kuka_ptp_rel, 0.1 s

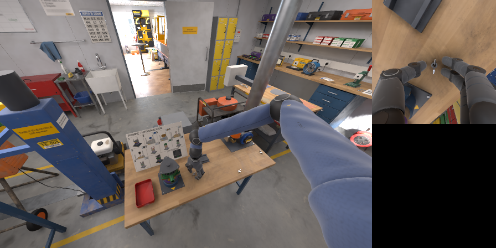R joints 85 22 -121 107 -60 -13 -60, 620 -54 22, 0 0 -100, -61 -79 0, 35, tips 0 -30 176, 15 27 177, -15 28 178. Torso joints 877. Base. Camera 143 -4 883, 77 1 -63, 2 -100 0

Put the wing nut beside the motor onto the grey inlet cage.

PTP_REL {A1 0.39, A2 -0.06, A3 -0.20, A4 0.25, A5 0.09, A6 0.20, A7 0.26}
GRIP(16.3)
SET_thumb({thumb_x 0.0, thumb_y 4.8, thumb_z -1.2})
SET_index({index_x 0.0, index_y -3.7, index_z -1.2})
SET_middle({middle_x 0.0, middle_y -3.5, middle_z -1.2})
SET_torso({t1 1.1})
